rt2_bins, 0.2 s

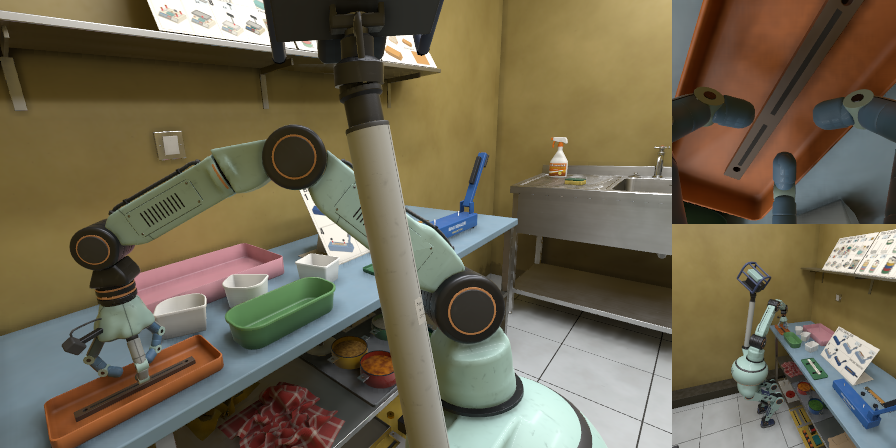R 362 441 33, 0 0 -100, 100 0 0, 44, tips 0 -30 133, 25 15 132, -25 15 132. Base. Camera -308 531 435, 71 -65 -25, -69 -72 -7

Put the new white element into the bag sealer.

0 129 122 152 129 114 128 176 128 128 128 128 128 128 128 128 128 128 128 128
